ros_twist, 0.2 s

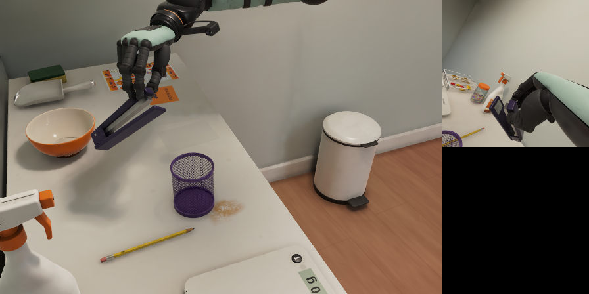R 178 -439 1053, 52 -35 -78, 51 -61 61, 17, tips 15 30 124, 22 62 126, 5 62 125, -12 42 56, -28 39 51. Base. Camera 847 -526 1430, -76 26 -60, 33 94 0

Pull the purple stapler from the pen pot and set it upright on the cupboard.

twist: {linear: {x: -0.019, y: -0.036, z: -0.076}, angular: {x: -0.35, y: 0.56, z: 0.22}}
gripper: {position: 0.003}
thumb: {thumb_x: 0.000, thumb_y: 0.000, thumb_z: 0.000}
index: {index_x: 0.000, index_y: 0.000, index_z: 0.000}
middle: {middle_x: 0.000, middle_y: 0.000, middle_z: 0.000}
ring: {ring_x: 0.000, ring_y: 0.000, ring_z: 0.000}
little: {little_x: 0.000, little_y: 0.000, little_z: 0.000}
cmd_vel: {linear: {x: 0.000, y: 0.000}, angular: {z: 0.00}}
